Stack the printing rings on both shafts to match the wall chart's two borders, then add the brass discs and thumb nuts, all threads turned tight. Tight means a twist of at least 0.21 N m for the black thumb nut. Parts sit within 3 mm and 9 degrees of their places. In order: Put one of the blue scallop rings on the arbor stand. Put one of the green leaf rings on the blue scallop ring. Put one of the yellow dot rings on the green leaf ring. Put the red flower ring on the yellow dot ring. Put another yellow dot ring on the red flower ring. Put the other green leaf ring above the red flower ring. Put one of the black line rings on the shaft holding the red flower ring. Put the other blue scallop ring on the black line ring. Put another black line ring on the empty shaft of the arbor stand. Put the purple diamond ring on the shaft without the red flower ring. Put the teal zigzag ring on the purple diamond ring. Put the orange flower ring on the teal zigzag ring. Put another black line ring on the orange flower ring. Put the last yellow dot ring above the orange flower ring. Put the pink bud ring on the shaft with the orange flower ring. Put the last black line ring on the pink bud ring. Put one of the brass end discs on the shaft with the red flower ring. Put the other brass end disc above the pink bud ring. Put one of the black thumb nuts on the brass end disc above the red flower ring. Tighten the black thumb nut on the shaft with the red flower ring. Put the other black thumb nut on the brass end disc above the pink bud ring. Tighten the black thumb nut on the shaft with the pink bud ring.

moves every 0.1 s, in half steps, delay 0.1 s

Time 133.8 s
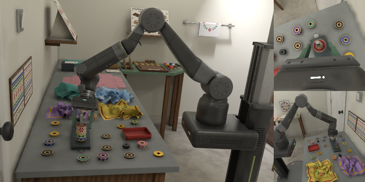C516 R450625525497584445400500505062e516508553

R494428552
R461438548500498500500
R428460536500496500500
R407484524500496500500
R402500515500496500500
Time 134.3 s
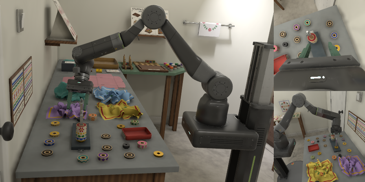C516 R439611537498584445400500503062e518506560

R405518512500494500500
R415538511500494500500
R447566507500494500500
R478586503501494502500
R490578501
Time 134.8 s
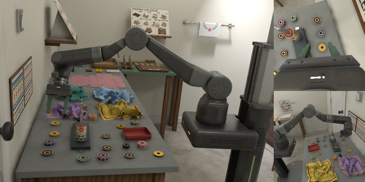C516 R418622540502584446400501497062e502530561

R490558501
R494534500
R499516498
R502504499
hold
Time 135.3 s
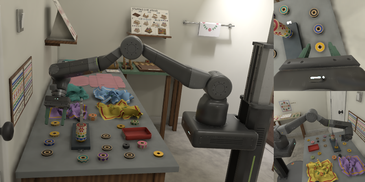C516 R416634540502584446400500497062e498540561

hold
hold
R502514499
R502532499
R501542497
R501540497
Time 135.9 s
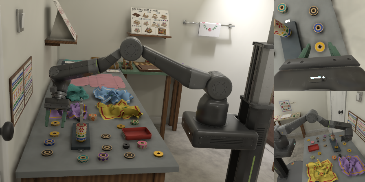C516 R416637540502584446400500497062e497542561

R502532499
R502520499
R502508499
R502500499
hold
